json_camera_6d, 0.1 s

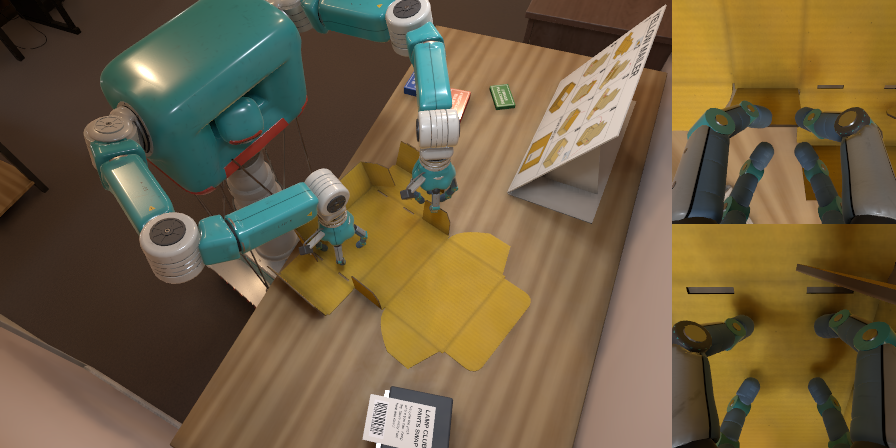R 13 50 1066, 15 51 85, -3 -85 52, 64, tips 0 -38 123, 39 0 123, 0 39 123, -38 0 123. L 208 -56 1019, 12 54 83, -99 9 8, 28, tips 0 21 123, 22 0 123, 0 -21 123, -22 0 123. Base. Camera 939, -12 -54 -83
{"right": {"position": [0.013, 0.050, 1.066], "rotation": [-0.989, 0.099, 0.112, -0.026, -0.853, 0.522], "gripper": 0.064, "thumb": [0.000, -0.038, 0.123], "index": [0.039, 0.000, 0.123], "middle": [0.000, 0.039, 0.123], "ring": [-0.038, 0.000, 0.123]}, "left": {"position": [0.208, -0.056, 1.019], "rotation": [0.029, 0.838, -0.545, -0.992, 0.090, 0.085], "gripper": 0.028, "thumb": [0.000, 0.021, 0.123], "index": [0.022, 0.000, 0.123], "middle": [0.000, -0.021, 0.123], "ring": [-0.022, 0.000, 0.123]}, "base": [0.000, 0.000, 0.000]}

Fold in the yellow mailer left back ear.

{"right": {"position": [0.013, 0.055, 1.075], "rotation": [-0.989, 0.099, 0.113, -0.026, -0.853, 0.522], "gripper": 0.064, "thumb": [0.000, -0.038, 0.123], "index": [0.039, 0.000, 0.123], "middle": [0.000, 0.039, 0.123], "ring": [-0.039, 0.000, 0.123]}, "left": {"position": [0.209, -0.047, 1.035], "rotation": [0.030, 0.838, -0.545, -0.992, 0.090, 0.084], "gripper": 0.024, "thumb": [0.000, 0.017, 0.123], "index": [0.019, 0.000, 0.123], "middle": [0.000, -0.018, 0.123], "ring": [-0.018, 0.000, 0.123]}, "base": [0.000, 0.000, 0.000]}
